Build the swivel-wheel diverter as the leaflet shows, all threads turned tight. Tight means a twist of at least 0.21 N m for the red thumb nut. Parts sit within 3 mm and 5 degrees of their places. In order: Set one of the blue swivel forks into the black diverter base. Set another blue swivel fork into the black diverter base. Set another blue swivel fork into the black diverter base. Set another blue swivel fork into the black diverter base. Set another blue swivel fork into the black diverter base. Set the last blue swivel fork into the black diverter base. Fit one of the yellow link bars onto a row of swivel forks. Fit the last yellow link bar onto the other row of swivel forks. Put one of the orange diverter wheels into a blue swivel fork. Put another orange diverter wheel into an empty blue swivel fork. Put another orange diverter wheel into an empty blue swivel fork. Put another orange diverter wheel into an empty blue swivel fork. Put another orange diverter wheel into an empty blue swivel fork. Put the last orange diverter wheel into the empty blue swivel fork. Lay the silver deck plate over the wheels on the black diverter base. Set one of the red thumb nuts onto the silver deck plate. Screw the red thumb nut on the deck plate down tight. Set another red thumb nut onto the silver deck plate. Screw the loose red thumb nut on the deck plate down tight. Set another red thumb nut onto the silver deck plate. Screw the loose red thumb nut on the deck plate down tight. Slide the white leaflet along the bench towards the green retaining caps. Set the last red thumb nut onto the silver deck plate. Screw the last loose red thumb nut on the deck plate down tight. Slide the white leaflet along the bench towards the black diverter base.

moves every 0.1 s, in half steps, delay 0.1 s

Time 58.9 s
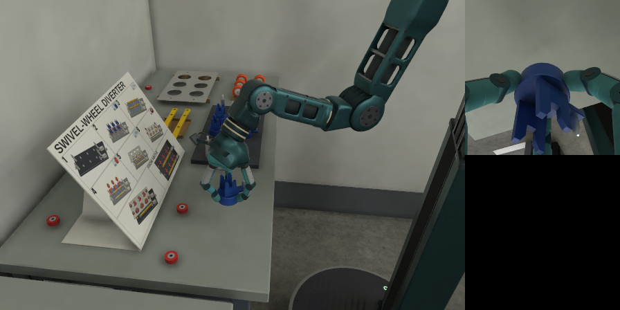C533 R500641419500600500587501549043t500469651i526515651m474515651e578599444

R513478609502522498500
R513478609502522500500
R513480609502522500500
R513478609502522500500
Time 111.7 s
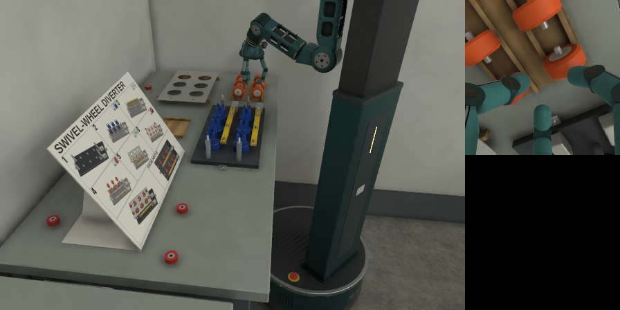C533 R520642601500600500540500408039t500478654i532519655m479512654e581603552

Rt500508498i508505501m504498500
Ri507504500m505497499
Rt500503499i506504499m506497498
Ri506503499m506497498
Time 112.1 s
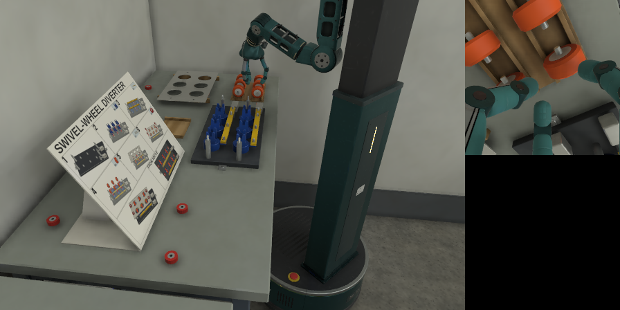C533 R520642601500600500540500408037t500487653i542524656m483510654e581603552

Ri506504499
Ri506504499
Ri506504499
Ri506504499
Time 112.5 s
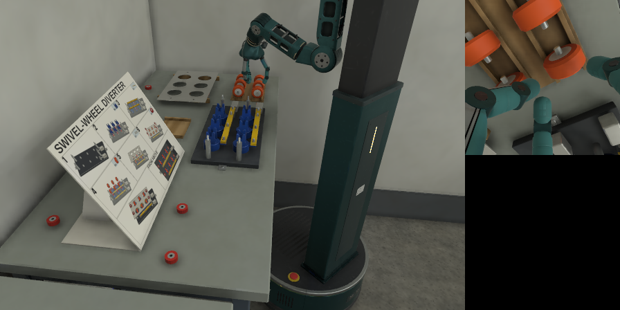C533 R520642601500600500540500408038t500488652i549528655m489507652e581603552

Ri506503499
Ri506503498
Ri504502499
hold
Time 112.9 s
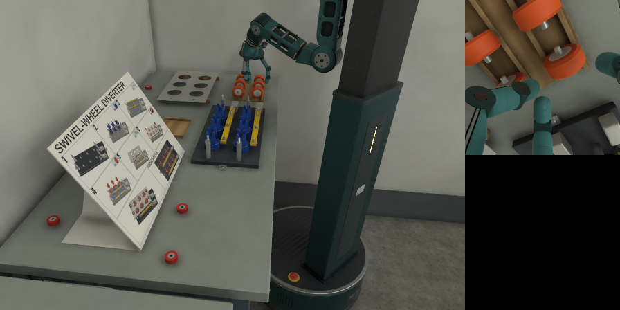C533 R520642601500600500540500408043t500488652i556532653m489506652e581603552

hold
R500520500
R500540500
R502550500
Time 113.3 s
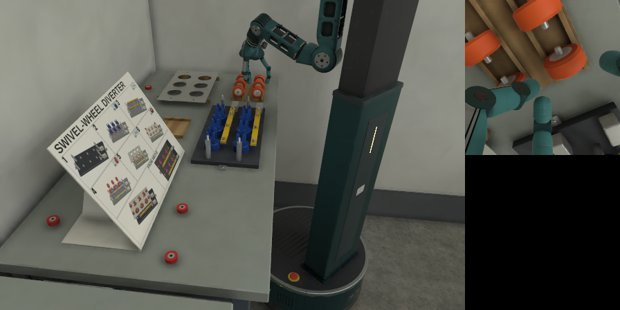C533 R520643601500600500540500408044t500488652i558533653m489506652e581603552

R504546499
R504538499
R502528500
hold
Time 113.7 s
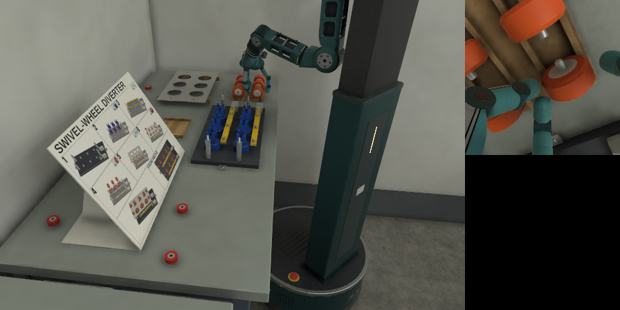C533 R520653601500600500540500408044t500488652i558533653m489506652e583602551

R500504500
hold
hold
Rt500506499i492495501m504498499
hold
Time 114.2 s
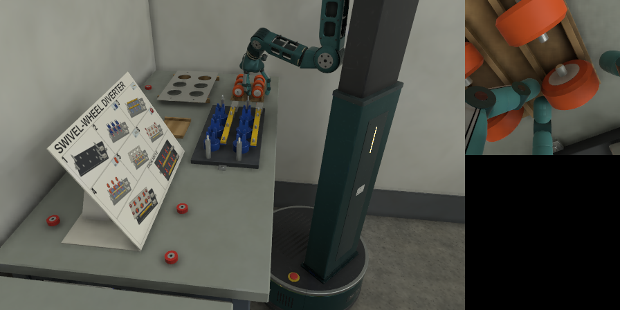C533 R520655601500600500540500408044t500488652i558533653m489506652e584602551

Ri492495501m504498499
Rt500504499i492495500m503498499
Rt500505498i492495500
hold
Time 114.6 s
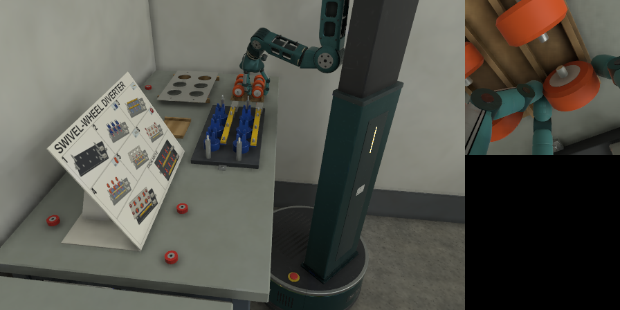C533 R520655601500600500540500408033t500493652i551529654m492505652e584602551

hold
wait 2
R500480500
R500456498
R494430491502500498500
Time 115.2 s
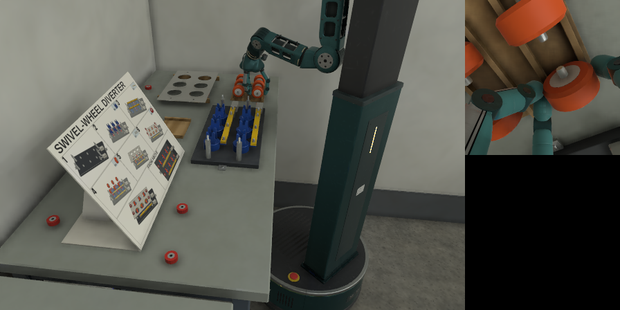C533 R520654601500600500540500408033t500493652i551529654m492505652e584602551

R490416477
R479426451500500498500
R469448426497500496500
R462470409
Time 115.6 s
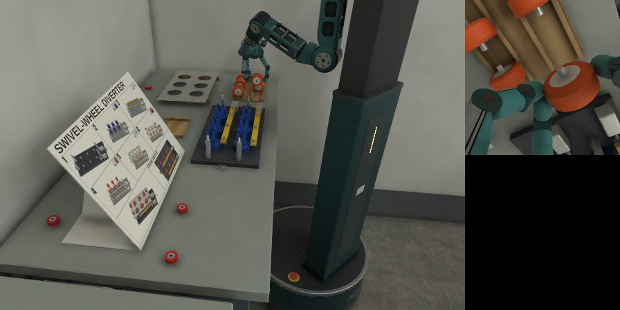C533 R518638595501600501540500408033t500493652i551529654m492505652e581603553

R459486404499502496500
R458494400499502496500
R458496400497500496500
R459494402497500496500
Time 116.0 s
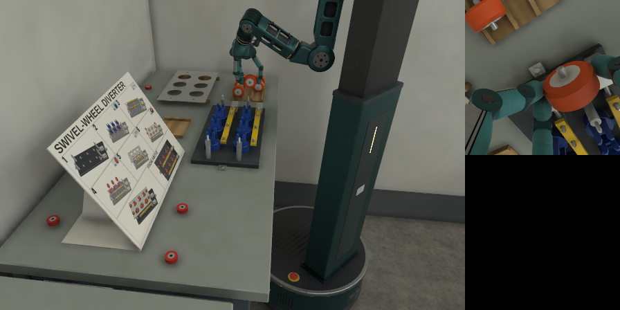C533 R510634576503600501539499408033t500493652i551529654m492505652e575603555

R459494402
R458494400500500502500
R461494401499500508500
R463494401499498516500
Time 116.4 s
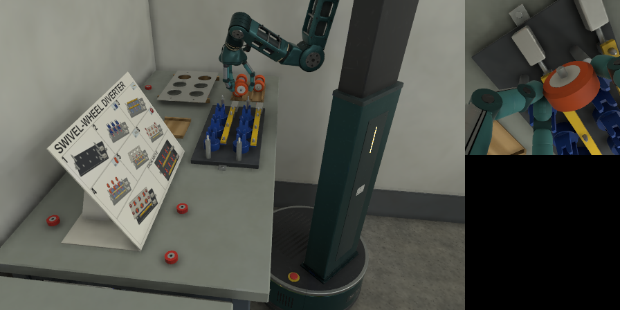C533 R501633555504600501539499408033t500493652i551529654m492505652e565602552

R465494402497498521500
R463494403495500519500
R461494403493500515500
R461494403492500512500
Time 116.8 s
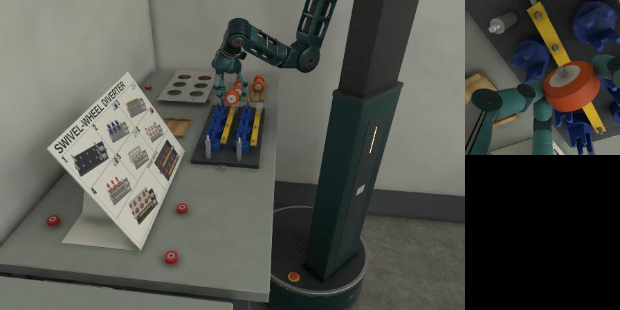C533 R493631534491600500539503408033t500493652i551529654m492505652e559600545

R461494403491498510500
R459494402490498504500
R459494404489498498500
R462498411492500489500
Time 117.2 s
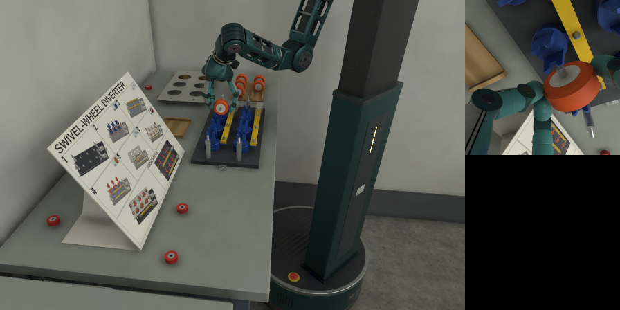C533 R484630513485599494540501408033t500493652i551529654m492505652e551596536

R466508423497500482500
R477516451502498477500
R490522479504498477500
R497518496505500481500
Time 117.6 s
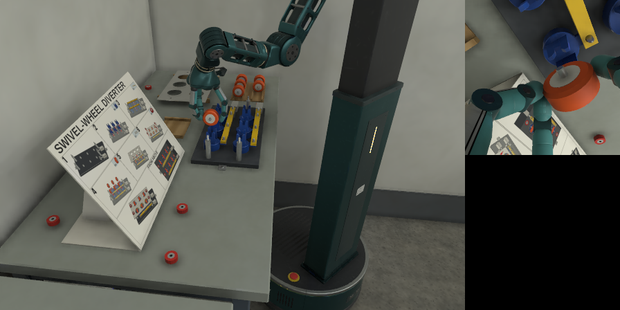C533 R478632497496600492540495408033t500493652i551529654m492505652e538587525

R500510502504500487500
hold
hold
hold
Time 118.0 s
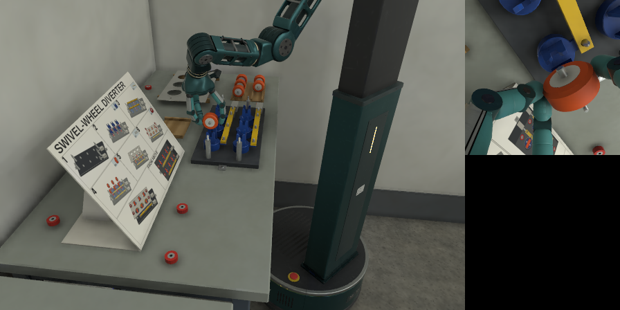C533 R478635496506600495539493408033t500493652i551529654m492505652e534584522

R500506502503502495500
R499514504504504489500
R499518504503504491500
R500520502499502496500
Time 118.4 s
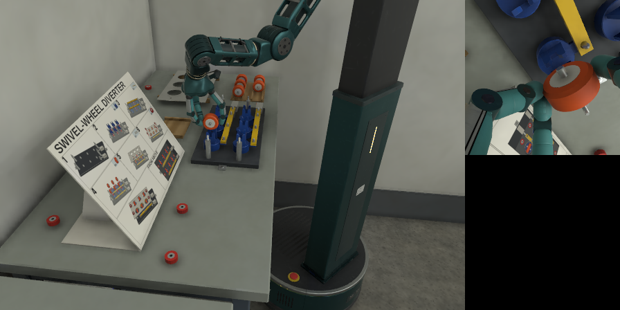C533 R478636497510599497538493408033t500493652i551529654m492505652e532582521

R502522500
R502524502
R500524502
R500524500
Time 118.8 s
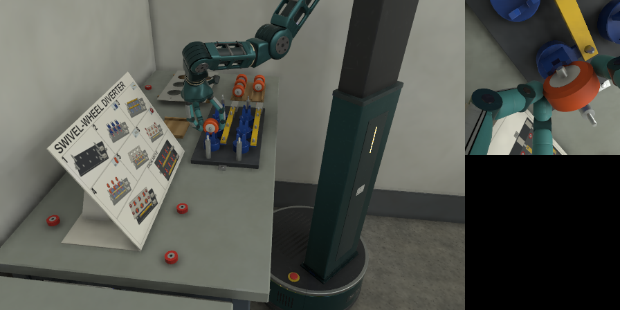C533 R478641497512599496537492407033t500493652i551529654m492505652e531582521

R498522500
R500520500
R500512500
hold
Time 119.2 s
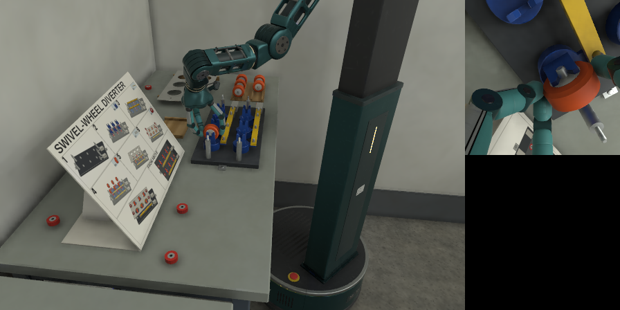C533 R478646497512599496537492407033t500493652i551529654m492505652e531582521

R500500500
hold
Rt500495500i506503500m498501501
Rt500496499i508505499
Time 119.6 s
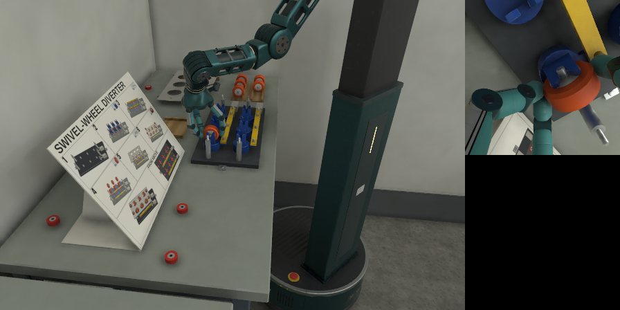C533 R478646497511599496537492407033t500493652i551529654m492505652e531581521

Rt500496499i508505499m498501500
Rt500497500i507504499
Rt500499501i502501500
Ri499500500
